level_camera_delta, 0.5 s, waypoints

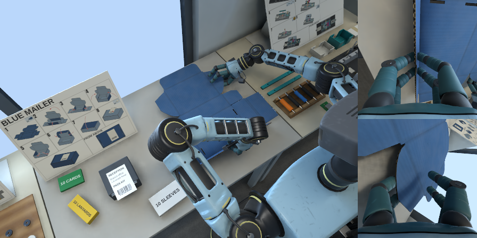R 110 923 772, -82 55 -15, -53 -84 -14, 40, tips 18 -28 131, 19 28 131, -19 28 131, -19 -27 131. L 163 916 440, -15 96 24, -48 -29 83, 0, tips 19 4 129, 19 -7 130, -19 -7 130, -19 5 131. Base. Camera 1752, -5 85 52, 100 6 0

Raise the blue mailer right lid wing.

R494504502500500499501t501501500i500501500m500500500r500499501 L494502502499500498500t500477485i500539467m500539467r500460464 B526521501
